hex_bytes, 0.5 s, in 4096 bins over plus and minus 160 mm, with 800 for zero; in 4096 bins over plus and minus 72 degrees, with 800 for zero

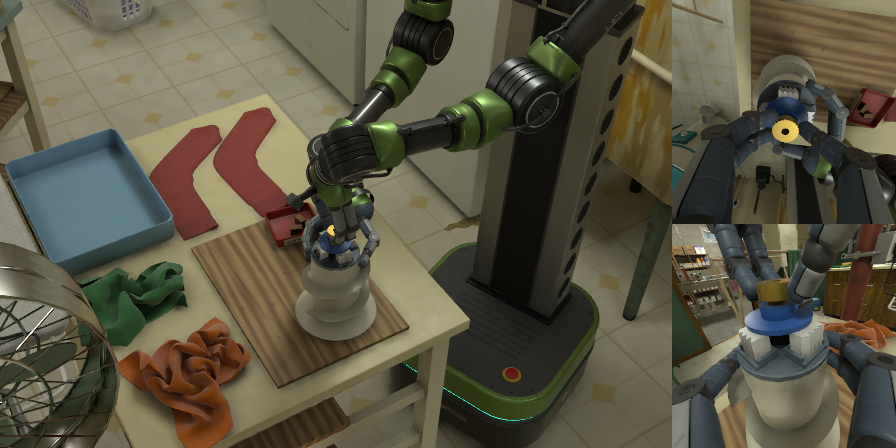R -5 1152 1108, -23 17 -96, -97 0 24, 81, tips 0 -50 145, 12 48 145, -12 49 146. L -7 1082 1102, 6 100 0, -52 3 86, 22, tips 0 24 145, 12 -15 145, -12 -17 146. Base. Camera 1309, 0 70 72, 100 0 0

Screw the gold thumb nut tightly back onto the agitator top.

8008008008008008007908008008008008008008008008007FC7FD8037FF7F632DE698007A47FB8008297FB80082D7FA800800800
